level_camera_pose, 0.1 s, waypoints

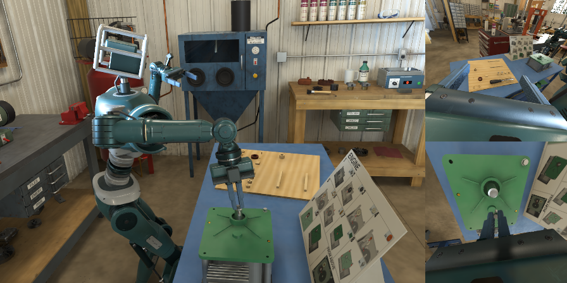R 50 481 741, 15 97 -18, 99 -13 11, 9. L -137 292 1554, 78 24 -58, -61 12 -78, 110. Base. Camera 682, -1 37 93, 100 4 0
R513620435515597482599487511009 L466573638578524442439512422110 B500500500

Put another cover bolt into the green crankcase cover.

R509620432511598486598492518000
